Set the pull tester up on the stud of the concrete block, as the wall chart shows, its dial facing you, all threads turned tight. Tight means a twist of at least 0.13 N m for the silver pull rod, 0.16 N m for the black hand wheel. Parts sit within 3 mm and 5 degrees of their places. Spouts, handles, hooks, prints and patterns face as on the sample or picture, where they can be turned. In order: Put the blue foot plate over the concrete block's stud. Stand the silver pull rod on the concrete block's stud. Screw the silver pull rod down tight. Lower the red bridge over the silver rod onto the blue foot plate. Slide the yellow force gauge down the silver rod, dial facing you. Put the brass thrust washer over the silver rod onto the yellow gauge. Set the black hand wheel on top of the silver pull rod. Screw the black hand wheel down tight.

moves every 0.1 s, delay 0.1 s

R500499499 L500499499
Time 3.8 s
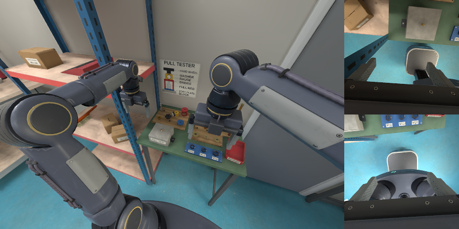C542 R528582303500600500595500468110e575537241 L454603361500600500595500468110e435540285

L500499494
L500499487
R501500498 L500499475
L499499463
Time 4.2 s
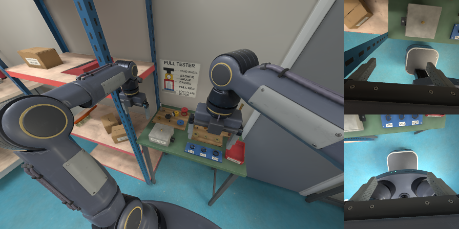C542 R528582303500600500595500468110e575537241 L454603356500600500595500468110e434539280

L499499456
L499499454
L499499461
L499499471
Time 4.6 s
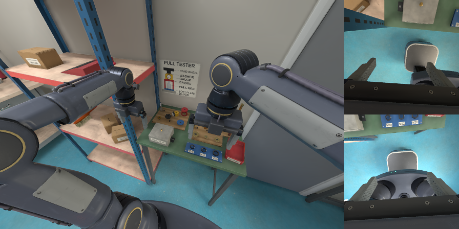C542 R528582303500600500595500468110e575537242 L453603339500600500595500468110e429539264

L499499483
hold
hold
hold
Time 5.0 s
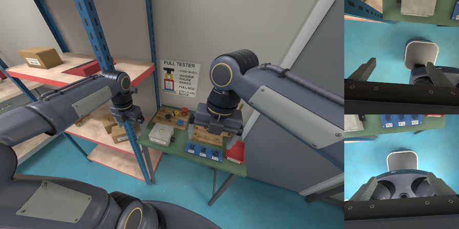C542 R528582303500600500595500468110e575537242 L453603335500600500595500468110e428539261

hold
hold
L501499498
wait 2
L500499498
